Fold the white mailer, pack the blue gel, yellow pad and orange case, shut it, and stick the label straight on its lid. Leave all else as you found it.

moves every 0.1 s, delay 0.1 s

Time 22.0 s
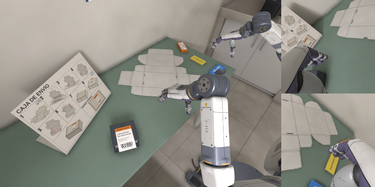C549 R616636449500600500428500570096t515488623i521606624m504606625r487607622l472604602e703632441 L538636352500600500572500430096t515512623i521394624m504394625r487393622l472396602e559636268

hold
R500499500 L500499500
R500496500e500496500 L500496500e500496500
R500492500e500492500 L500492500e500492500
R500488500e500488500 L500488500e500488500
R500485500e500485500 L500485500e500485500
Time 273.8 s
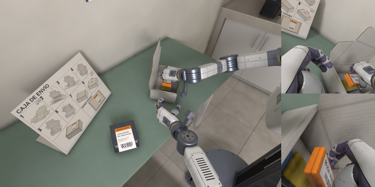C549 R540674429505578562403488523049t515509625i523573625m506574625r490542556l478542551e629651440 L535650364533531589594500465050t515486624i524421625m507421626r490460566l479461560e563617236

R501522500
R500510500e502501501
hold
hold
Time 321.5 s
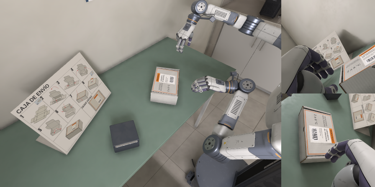C549 R566640465508599507430511430068t516505624i523588626m506588625r491540566l478539559e655611474 L573658397430571513570571488020t515471624i521436625m504435625r488435621l472433609e585675321

R500500500
L502500500
hold
L502499500
L501500500
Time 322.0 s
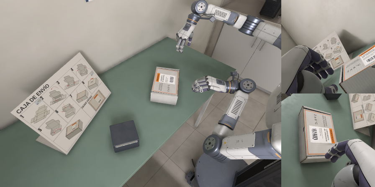C549 R566640465508599507430511430068t516505624i523588626m506588625r491540566l478539559e654611474 L573658396430571513569571488020t515471624i521436625m504435625r488435621l472433609e585675321

hold
hold
R480513488500496500500
R460526477500492500500
R445536467500489500500
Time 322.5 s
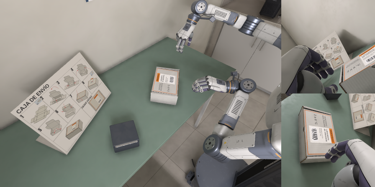C549 R566640465508599507430511430068t516505624i523588626m506588625r491540566l478539559e653611474 L574658397430571513569571488020t515471624i521436625m504435625r488435621l472433609e585675322

R444536468500489500500e445508472
R449534470500489500500
R456533475501490501500
R471535483501493501500
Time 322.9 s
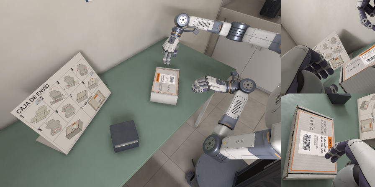C549 R543655452507599508442510419068t515505624i523588626m506588625r491540566l478539559e631615463 L573658397430571512570571488020t515471624i521436625m504435625r488435621l472433609e585675322

R485536491
R495527498
R499516500
R500506501
